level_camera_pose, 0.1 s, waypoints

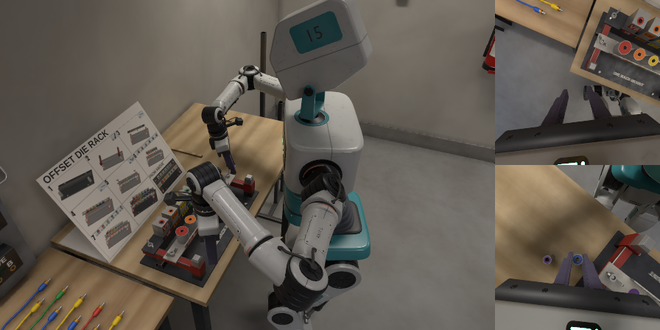R -71 962 1157, 24 97 2, 12 0 -99, 23. L -103 812 634, 0 100 0, -13 0 99, 47. Base. Camera 1004, -1 63 77, 100 1 0
R482740539524597502512500401023 L474703409500600500487500599047 B500500500

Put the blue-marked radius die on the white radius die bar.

R478730537524597503511500401000 L474703409500600500488500599047
